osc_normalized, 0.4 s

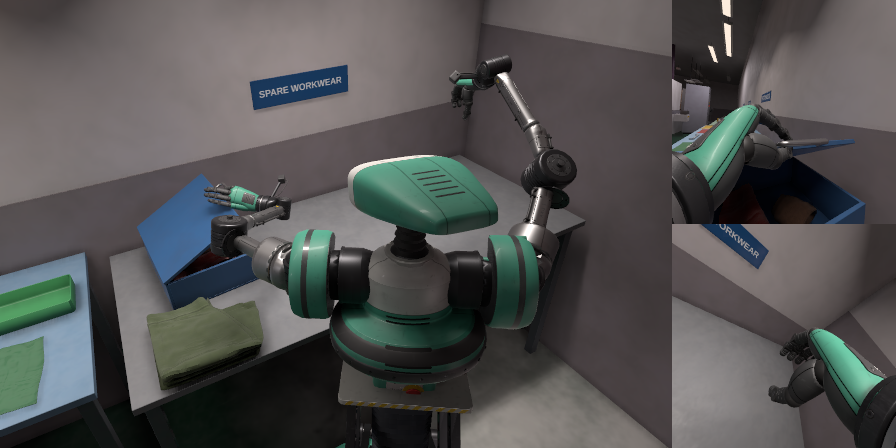R 675 -170 536, 25 4 -97, 92 30 25, 52, tips 15 13 124, 21 80 125, 4 81 125, -13 81 122, -27 83 109. L 574 604 270, 46 81 -35, 45 -56 -70, 29, tips 18 -44 121, 21 -56 126, 4 -120 123, -14 -118 118, -31 -110 98. Base. Camera -696 46 1003, 83 12 -55, 11 -99 -4

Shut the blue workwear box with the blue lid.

[0.000, 0.000, 0.000, 0.000, 0.000, 0.000, -0.09, 0.000, 0.000, 0.000, 0.000, 0.000, 0.000, 0.000, 0.000, 0.000, 0.000, 0.000, 0.000, 0.000, 0.000, 0.000, 0.025, -0.035, -0.072, 0.022, 0.020, 0.002, 0.71, 0.000, 0.000, 0.000, 0.000, 0.000, 0.000, 0.000, 0.000, 0.000, 0.000, 0.000, 0.000, 0.000, 0.000, 0.000, 0.000, 0.000, 0.000]
